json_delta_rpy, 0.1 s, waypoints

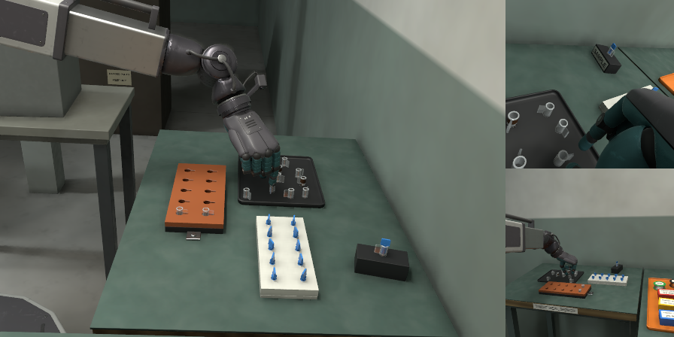R 731 -185 43, 17 6 -98, 31 -95 0, 0, tips 22 32 122, 21 64 123, 6 29 74, -8 26 66, -19 29 67. Base. Camera 449 -970 495, 27 84 -46, 96 -28 7

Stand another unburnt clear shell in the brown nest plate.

{"arm": {"position": {"x": 11.3, "y": 3.0, "z": -12.0}, "rotation": {"roll": -0.3, "pitch": 0.5, "yaw": -0.1}, "thumb": {"thumb_x": 0.1, "thumb_y": 0.1, "thumb_z": 0.0}, "index": {"index_x": 0.0, "index_y": 0.3, "index_z": 0.0}, "middle": {"middle_x": 0.0, "middle_y": 0.0, "middle_z": -0.1}, "ring": {"ring_x": -0.7, "ring_y": 0.0, "ring_z": 2.1}, "little": {"little_x": 2.4, "little_y": 0.4, "little_z": -2.2}}, "base": {"forward": -0.3, "left": 0.0, "turn_left": 0.0}}
